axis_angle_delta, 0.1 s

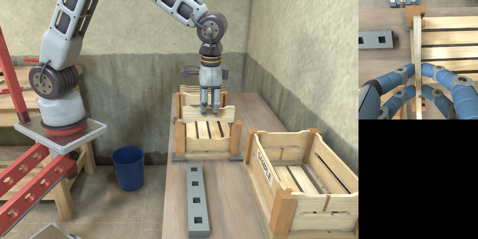R 488 -530 182, 4 2 -100, 83 56 4, 3, tips 18 -10 146, 18 9 146, -18 9 146, -18 -10 146. Base. Camera -168 -869 522, 73 51 -46, 57 -82 -1

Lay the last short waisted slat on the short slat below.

position: 0.0 0.0 -0.5; rotation: -0.60 -0.39 0.70 0.5; gripper: 0.0; thumb: 0.0 0.9 -0.4; index: 0.0 -1.4 -0.6; middle: 0.0 -1.6 -0.7; ring: 0.0 1.5 -0.7
base: 0.0 0.0 0.0
